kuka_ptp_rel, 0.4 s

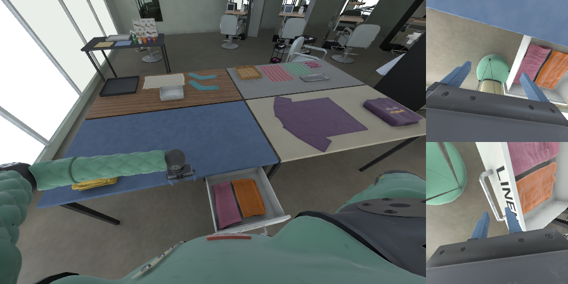R joints 26 60 -123 132 -31 -80 32, 155 -268 792, 47 -1 -88, 87 -13 47, 35. L joints 61 40 -97 127 56 -84 90, 482 67 962, 0 0 -100, 0 -100 0, 108. Torso joints 917. Base. Head -12 50. Camera 135 -19 1671, 62 -13 -77, -21 -98 0

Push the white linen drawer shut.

R: PTP_REL {A1 -1.93, A2 -3.99, A3 -1.24, A4 -7.08, A5 -7.02, A6 -1.39, A7 -1.11}
R: GRIP(33.5)
L: PTP_REL {A1 0.75, A2 5.62, A3 0.03, A4 2.21, A5 0.67, A6 1.42, A7 -3.17}
